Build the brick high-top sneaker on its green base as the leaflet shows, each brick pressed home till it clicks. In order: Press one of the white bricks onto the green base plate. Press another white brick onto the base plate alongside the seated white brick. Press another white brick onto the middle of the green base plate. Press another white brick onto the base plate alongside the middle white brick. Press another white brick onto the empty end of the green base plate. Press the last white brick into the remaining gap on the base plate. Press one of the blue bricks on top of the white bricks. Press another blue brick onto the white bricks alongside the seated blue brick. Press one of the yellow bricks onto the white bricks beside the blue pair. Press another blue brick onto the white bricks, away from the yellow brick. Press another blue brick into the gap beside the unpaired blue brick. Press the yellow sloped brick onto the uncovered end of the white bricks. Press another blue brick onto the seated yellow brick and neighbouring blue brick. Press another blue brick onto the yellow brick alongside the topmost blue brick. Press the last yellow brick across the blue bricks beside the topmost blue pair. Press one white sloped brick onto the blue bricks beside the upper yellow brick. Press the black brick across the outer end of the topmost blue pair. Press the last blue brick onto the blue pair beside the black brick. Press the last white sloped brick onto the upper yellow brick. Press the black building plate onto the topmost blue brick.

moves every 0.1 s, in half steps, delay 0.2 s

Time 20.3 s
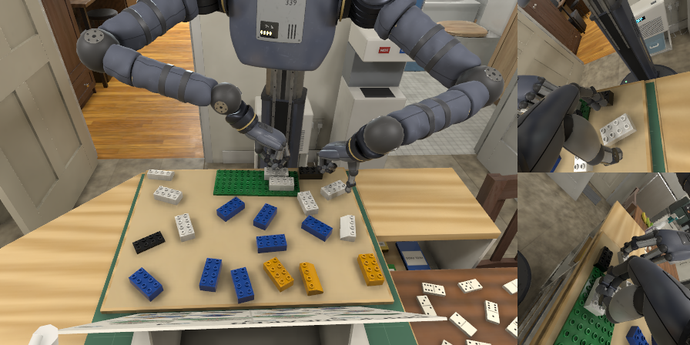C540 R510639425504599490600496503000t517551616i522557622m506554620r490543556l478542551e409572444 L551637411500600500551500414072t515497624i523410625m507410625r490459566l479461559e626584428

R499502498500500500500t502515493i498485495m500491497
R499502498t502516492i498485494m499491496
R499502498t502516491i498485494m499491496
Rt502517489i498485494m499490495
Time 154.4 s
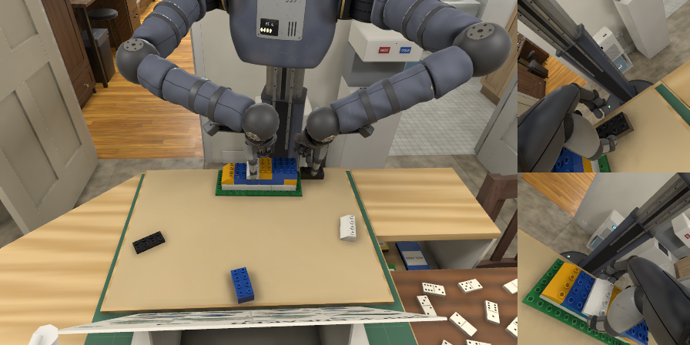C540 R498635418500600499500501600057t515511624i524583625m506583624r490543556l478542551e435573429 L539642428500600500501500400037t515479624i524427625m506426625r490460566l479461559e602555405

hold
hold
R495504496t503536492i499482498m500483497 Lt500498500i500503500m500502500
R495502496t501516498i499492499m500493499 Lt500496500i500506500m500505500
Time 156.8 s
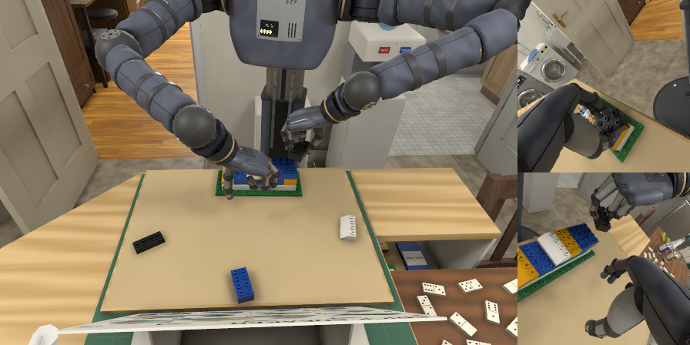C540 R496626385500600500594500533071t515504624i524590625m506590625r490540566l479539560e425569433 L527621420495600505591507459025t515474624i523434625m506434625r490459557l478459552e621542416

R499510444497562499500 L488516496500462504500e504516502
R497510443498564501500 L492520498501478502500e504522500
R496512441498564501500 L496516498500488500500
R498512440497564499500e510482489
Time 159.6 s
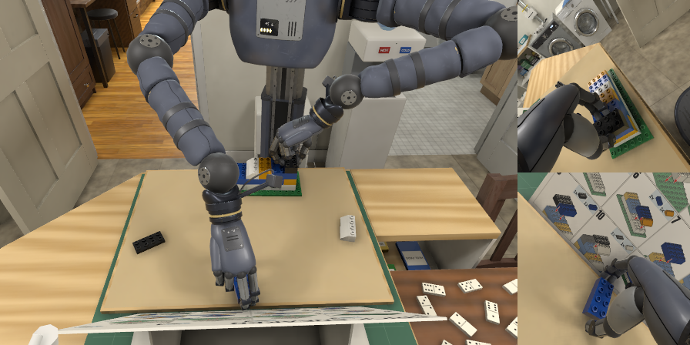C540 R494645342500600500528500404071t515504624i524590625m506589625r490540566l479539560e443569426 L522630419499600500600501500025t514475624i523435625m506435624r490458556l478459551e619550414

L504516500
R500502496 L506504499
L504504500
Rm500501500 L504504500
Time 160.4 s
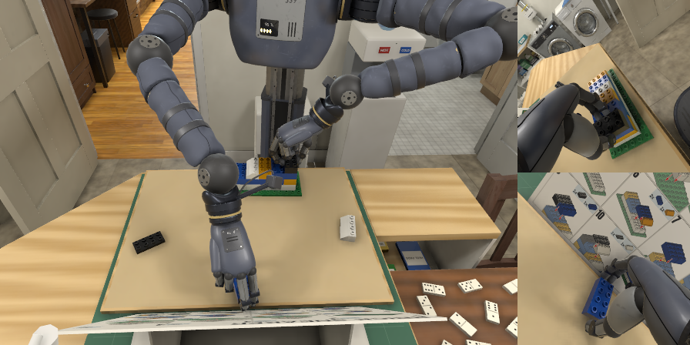C540 R494646342500600500528500404071t515504624i524590625m506589625r490540566l479539560e443569426 L522629419499600500600501500025t514475624i523435625m506434624r490458556l478459551e619550414

Rt500506500i500493500m500495500 Lt500501500i500499500m500499500
Rt500505500i500494500m500495500 L503502501t500502500i499498500m500498500
Rt500500501i500500501m500495500 L503500501t500503500i499497500m500497500
Rt500508500i500496500m500497500 L503496501t500504500i499497500m500497500
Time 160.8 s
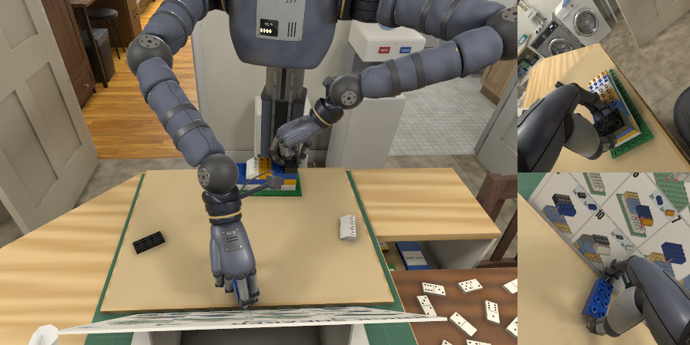C540 R494646342500600500528500404061t515508624i524584625m506585625r490540566l479539560e443569426 L522629419499600500600501500029t515477624i523433626m506433625r490458556l478459551e619550414

Rt502524497i499489499m500491498r500500497l500501498 L503482498500502500500t500510500i500488499m500487500r500500503l500501501
Rt503539492i499482498m500485497l501500497 L506468494500508500500t500516500i501480499m500479500r500501504l501502505
Rt503542490i498480497m500482496r500500497l501501497 L514466484500520500500t500515500r500502507l500501504
Rt503542489i498477496m500480495r500500497l501501497 L523470472500534500500i501490500m500491500l500501503e515484512
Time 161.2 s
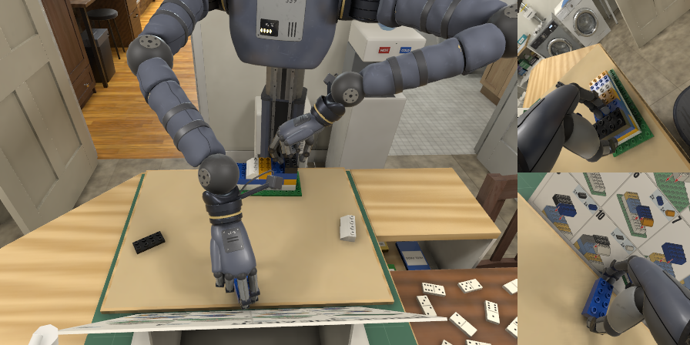C540 R494646342500600500528500404058t515510624i524583625m506583625r490541565l478539559e443569426 L522627418500600500600500499045t515484624i523424625m506423625r490458558l478459552e620548414

Rm499479495r500500497 L528478462500546500500r500500503l500500502e524526516
Rr500500497l500500498 L533488458500554500500r500500502e515544509
R501496509r500500497l500500498 L538494455500560500500r500500502l500500502e501534497
R505490523502502499500 L538496451500562500500r500500502e484516486
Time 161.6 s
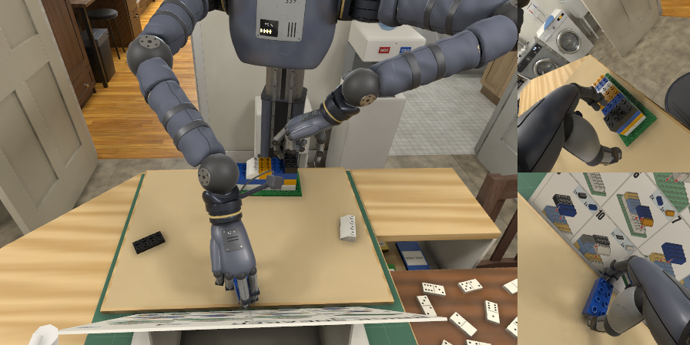C540 R494646342500600500528500404057t515511625i524583625m506583625r490540561l479540555e443569426 L527622412500600500596500473071t514496624i524410625m506410625r490460564l478460556e623546417

R508482547502506499500r500501497l500501498 L538500451500564500500l500500502
R512472573501508497500 L539504452500564500500r500500501
R517460595502510496500e442460512 L539506452500564500500l501500501
R521454609502512496500r499501499l500501498 L540510451499564498500
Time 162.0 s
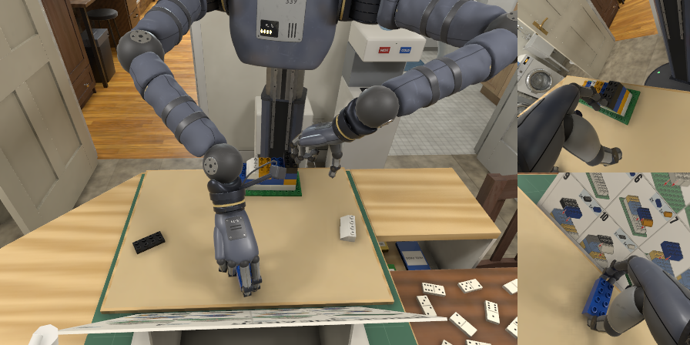C540 R496643349500600500526500403057t515511625i523583625m506583625r490541558l479541553e439567427 L536621401499600500574501433071t514496624i524410625m506410625r490460566l478461558e621552415

R523454617502512496500 L539512450499564498500e452502471
R524456622504512495500 L539516450499564498500e450502472
R524456622504514495500r500501499 L539522450499564498500e449498475
R524458622505514497500 L540528451498564497500e448498476
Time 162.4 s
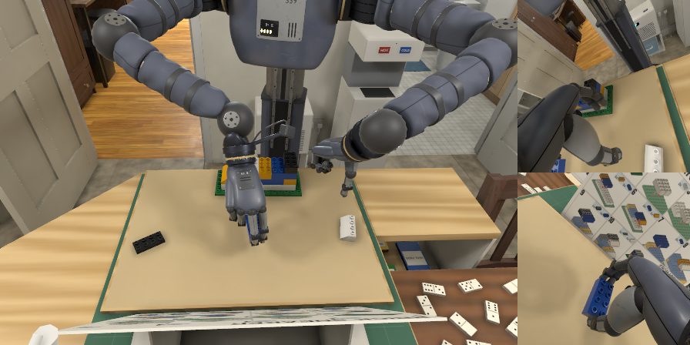C540 R500634372504600501517500402057t515511625i523583625m506583625r490542556l478542551e427560430 L544623391499600501536501407071t514496624i524410625m506410625r490460566l479460559e613554410

R526458622505512497500 L536538456496558498500e452506480
R528464624505512497500 L531552462496548498500e461520486
R529474616502512496500 L522556475497532499500e467522488
R531490603502512496500 L511552488499516498500e477526493
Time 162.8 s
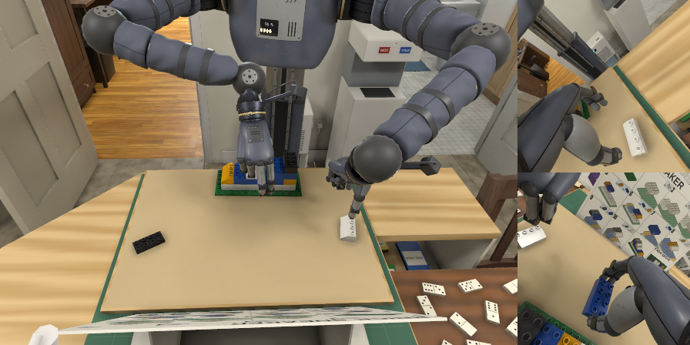C540 R506625398507600502508502400057t515511625i523583625m506583625r490543556l478542550e422557432 L552629381499600501493501400071t514496624i524410625m506410625r490460566l479460559e602555405

R527508575503508498500 L504534495e490518499
R520528540 L500516500e494508499
R511528514
R505514504
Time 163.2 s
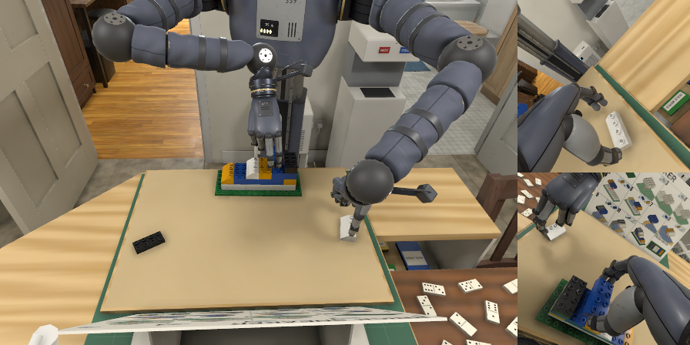C540 R512624417510599503501502400057t515511625i523583625m506583625r490543556l478542550e427560430 L554638379499600501483501402071t514496624i524410625m506410625r490460566l479460559e597560404

hold
L500500500
hold
R500504500 L502506499
R502512499 L502516499499500498500
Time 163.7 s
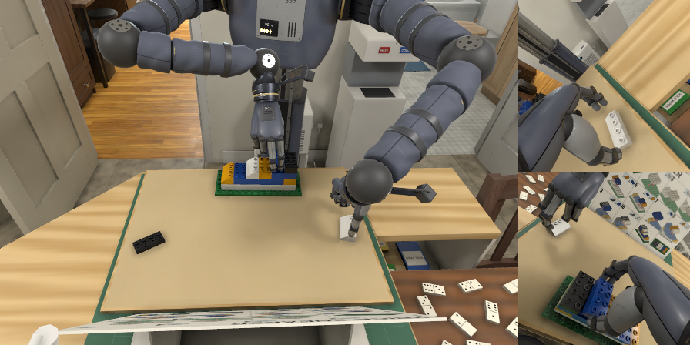C540 R513627418510599503501503400057t515511625i523583625m506583625r490543556l478542550e429563430 L554638379500600500483500402071t514496624i524410625m506410625r490460566l479460559e597560404

R507514503 L500524500
R511508510 L500530500
R511506510500500507500 L501528502
R508510505494500518500 L500520500
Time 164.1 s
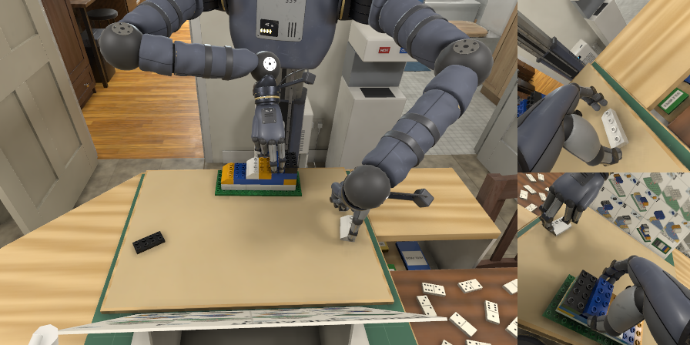C540 R513628418510599503500503400057t515511625i523583625m506583625r490543556l478542550e430564430 L554642379500600500483500402071t514496624i524410625m506410625r490460566l479460559e596561404

R504514502494500518500 L500510500
R500522500496500509500
R496528498 L500502500
R496532498
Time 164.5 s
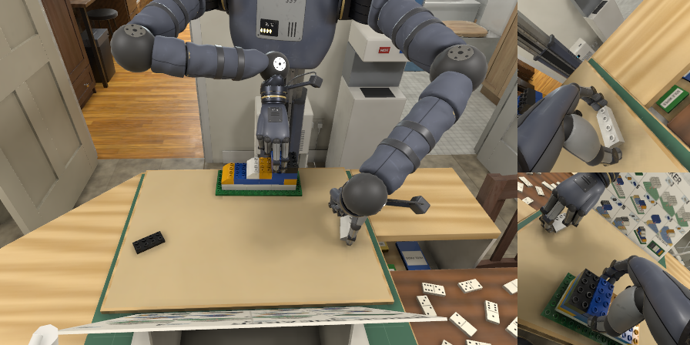C540 R514629418500600499500499400057t514510624i523582625m505583625r490543556l478542550e436564427 L554646379500600500483500402071t514496624i524410625m506410625r490460566l479460559e595564404

R497532499
R497532499
R497522499
R498508501e501494497
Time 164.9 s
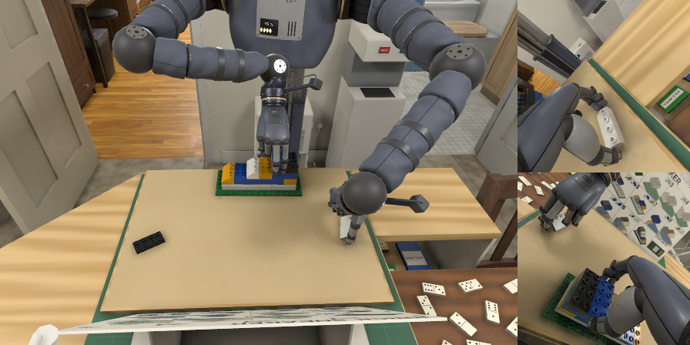C540 R514630418501600498500498400057t514509624i523581625m505582624r490543556l478542550e437565427 L554646379500600500483500402071t514496624i524410625m506410625r490460566l479460559e595564404

R498504501e501492497
R498504501e500500500
L500498500
hold
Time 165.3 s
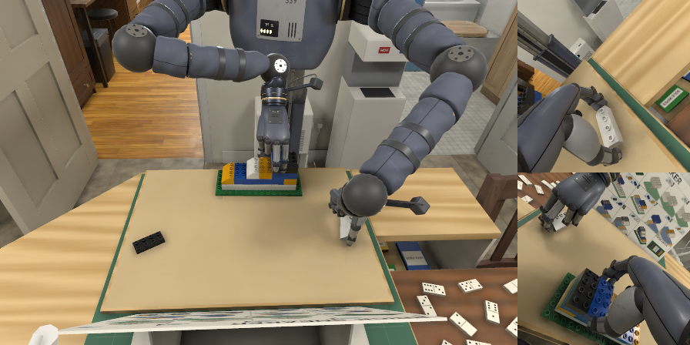C540 R514630418500600499500499400057t514509624i523581625m505581624r490543556l478542550e437564427 L554646379500600500483500402071t514496624i524410625m506410625r490460566l479460559e595564404

Rt504541490i499480497m500482496 Lt501498500i500502500m500501500
R498504501t501520498i499490500m500491499 Lt501493500i500506500m500505500
R498502501t500499500i499500500m500500501
Rt500498500i500501500m500501500 Lt500494500i500506500m500505500
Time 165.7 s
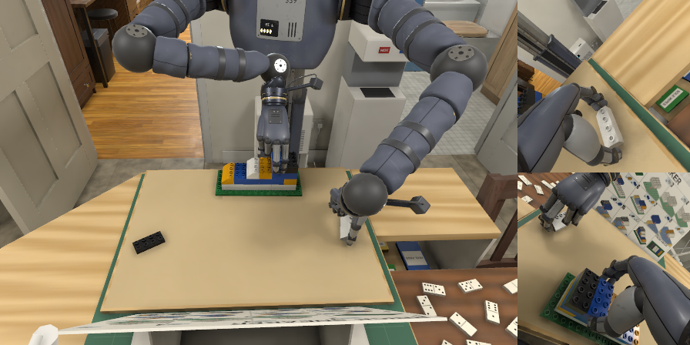C540 R514630418500600499500499400057t514509624i524581625m506582625r490543556l478542550e437564427 L554646379500600500483500402070t515495624i524411625m506411625r490460566l479460559e595564404

R498502501t500498500i500503500m500503500 Lt500499500i500501500m500505500
R498500501t500497500i500503500m500503500 Lt500498500m500501500
R498496501t500492499i500508500m500508500r500499502l500499502 Lt501482499i499508500m500507499r500500498l500500499
R500488500t500495500i500506500m500506500r500499504l500499503 Lt502466494i499516498m500513497r500500497l500500497
